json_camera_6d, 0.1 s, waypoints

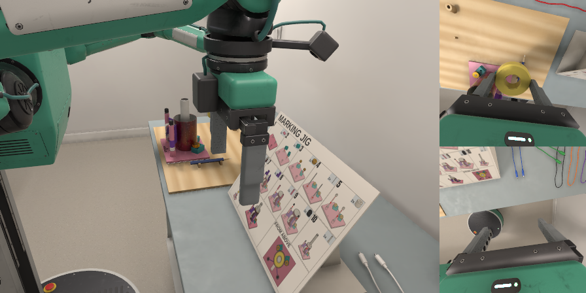R 15 24 392, -2 89 45, 27 43 -86, 110. L -2 -131 1112, -1 90 44, 27 43 -86, 78. Base. Camera 579, 2 -90 -44
{"right": {"position": [0.015, 0.024, 0.392], "rotation": [0.961, -0.103, 0.256, 0.275, 0.435, -0.858], "gripper": 0.110}, "left": {"position": [-0.002, -0.131, 1.112], "rotation": [0.963, -0.110, 0.245, 0.268, 0.431, -0.862], "gripper": 0.078}, "base": [0.000, 0.000, 0.000]}

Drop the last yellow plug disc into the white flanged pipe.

{"right": {"position": [0.015, 0.023, 0.392], "rotation": [0.961, -0.104, 0.255, 0.275, 0.433, -0.859], "gripper": 0.110}, "left": {"position": [-0.048, -0.181, 1.113], "rotation": [0.963, -0.103, 0.248, 0.268, 0.432, -0.861], "gripper": 0.070}, "base": [0.000, -0.001, -0.001]}
